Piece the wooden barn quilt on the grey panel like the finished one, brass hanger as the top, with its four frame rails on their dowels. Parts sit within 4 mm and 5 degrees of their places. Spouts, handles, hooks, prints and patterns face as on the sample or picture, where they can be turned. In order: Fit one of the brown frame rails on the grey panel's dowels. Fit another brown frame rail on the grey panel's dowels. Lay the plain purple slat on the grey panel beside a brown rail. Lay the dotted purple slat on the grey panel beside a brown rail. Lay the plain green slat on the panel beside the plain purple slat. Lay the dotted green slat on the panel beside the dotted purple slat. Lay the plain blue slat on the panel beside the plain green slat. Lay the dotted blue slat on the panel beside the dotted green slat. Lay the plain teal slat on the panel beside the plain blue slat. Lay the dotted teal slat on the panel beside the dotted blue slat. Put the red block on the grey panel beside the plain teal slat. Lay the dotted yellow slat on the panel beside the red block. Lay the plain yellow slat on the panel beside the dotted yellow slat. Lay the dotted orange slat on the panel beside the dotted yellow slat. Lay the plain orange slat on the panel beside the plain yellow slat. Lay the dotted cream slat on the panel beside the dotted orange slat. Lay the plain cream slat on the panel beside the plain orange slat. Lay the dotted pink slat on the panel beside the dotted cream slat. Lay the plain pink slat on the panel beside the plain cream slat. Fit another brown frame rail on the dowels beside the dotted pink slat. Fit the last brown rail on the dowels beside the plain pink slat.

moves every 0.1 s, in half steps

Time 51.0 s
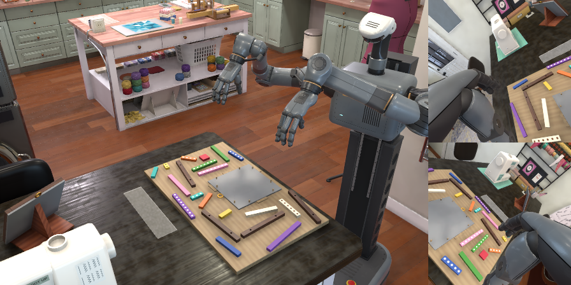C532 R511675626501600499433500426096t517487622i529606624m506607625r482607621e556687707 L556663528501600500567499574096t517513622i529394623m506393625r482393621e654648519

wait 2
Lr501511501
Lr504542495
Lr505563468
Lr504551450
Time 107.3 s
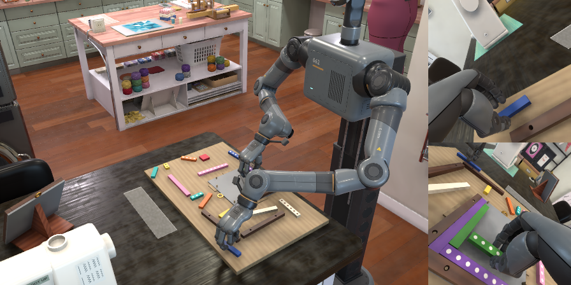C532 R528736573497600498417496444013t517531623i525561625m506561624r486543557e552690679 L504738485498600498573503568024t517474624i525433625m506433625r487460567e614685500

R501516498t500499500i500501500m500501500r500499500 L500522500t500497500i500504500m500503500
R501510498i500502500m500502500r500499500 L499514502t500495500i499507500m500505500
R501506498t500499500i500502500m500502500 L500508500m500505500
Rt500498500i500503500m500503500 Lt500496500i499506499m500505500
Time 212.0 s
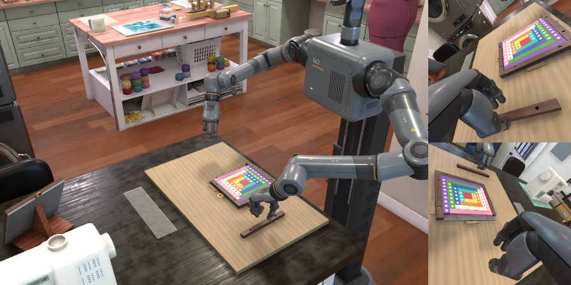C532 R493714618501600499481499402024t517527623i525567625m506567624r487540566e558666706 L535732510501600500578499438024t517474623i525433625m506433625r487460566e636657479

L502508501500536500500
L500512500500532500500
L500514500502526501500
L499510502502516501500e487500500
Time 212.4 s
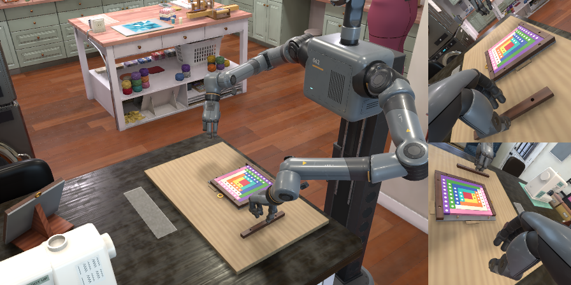C532 R493714618501600499481499402024t517527623i525567625m506567624r487540566e558666706 L535734510501600500563500422024t517474623i525433625m506433625r487460566e631658479

L500502500e492496498
hold
hold
L501512498498500499500
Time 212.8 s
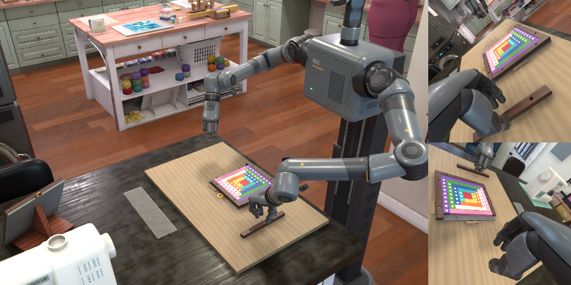C532 R493714618501600499481499402024t517527623i525567625m506567624r487540566e558666706 L535735510501600501559500419024t517474623i525433625m506433625r487460566e630658479

L501524498
L501526498
L500522500t500498500i500503500m500504500
L500514500t500492500i500505500m500506500
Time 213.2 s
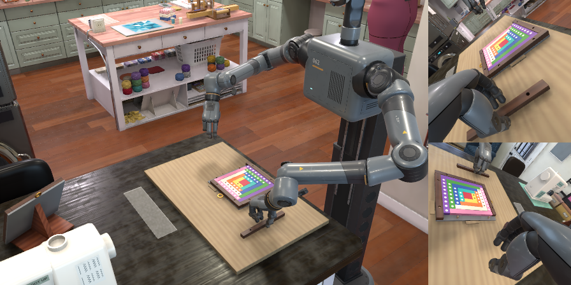C532 R493714618501600499481499402024t517527623i525567625m506567624r487540566e558666706 L535740510501600500559500419023t517473623i525433625m506434625r487460566e629660480

L500506500t500491500i500505500m500506500
L500502500t500496500i500505500m500506500
Lt500502500i500505500m500501499
Lt500497499i500501499m500503498
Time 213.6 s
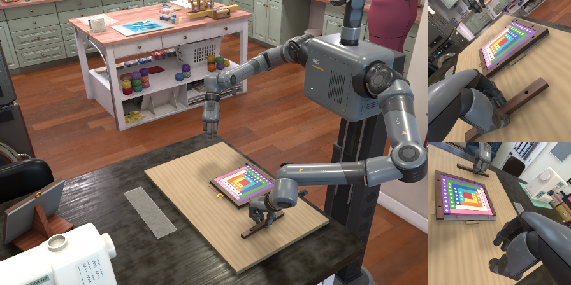C532 R493714618501600499481499402024t517527623i525567625m506567624r487540566e558666706 L535741510501600500559500419014t517469624i525438625m506439626r487460566e629660480

L502498501t501491498i500501499m500503498r500499498
L502486501t501486496i500502498m500505498r500500497
L499470502t501488497i500504499r500500497
L491464518498500499500i500505499r500500497
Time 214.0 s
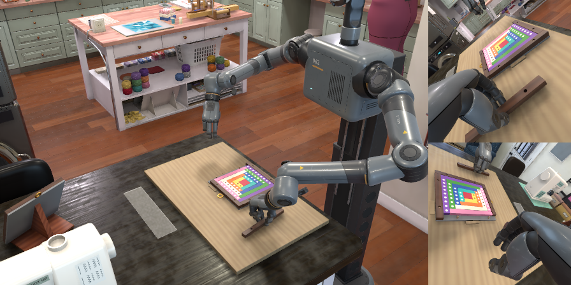C532 R493714618501600499481499402024t517527623i525567625m506567624r487540566e558666706 L535738510501600500559500419012t517467623i525438624m506439625r487460564e630659479

L483466541t501490497r500500497
L473478569496500498500r500500497
L464488592496502498500
L458494602497502496500r500499497
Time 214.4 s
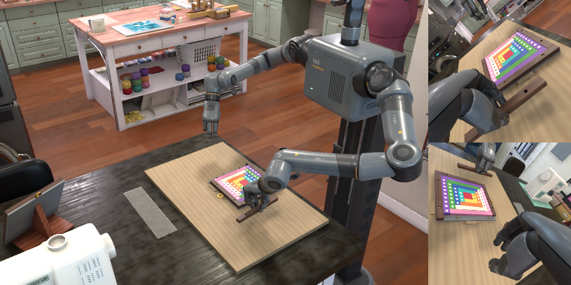C532 R493714618501600499481499402024t517527623i525567625m506567624r487540566e558666706 L530733524502600498559497419012t517467623i525438625m506439625r487460560e624661481

L459498601497502496500
L461500601496502498500
L462500600496500498500r500499498e435522534
L462500600496500498500e432520539
